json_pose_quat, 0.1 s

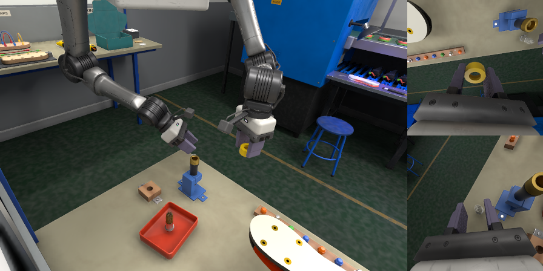R 272 16 935, 44 62 -65, 82 -57 1, 36. L 486 72 1063, 0 0 -100, -100 1 0, 38. Base. Camera 858 -296 1430, -71 43 -56, 47 88 8
{"right": {"position": [0.272, 0.016, 0.935], "rotation": [0.192, -0.804, -0.419, -0.375], "gripper": 0.036}, "left": {"position": [0.486, 0.072, 1.063], "rotation": [0.000, 0.704, -0.711, 0.000], "gripper": 0.038}, "base": [0.000, 0.000, 0.000]}

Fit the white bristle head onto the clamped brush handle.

{"right": {"position": [0.277, 0.022, 0.924]}, "left": {"gripper": 0.032}}
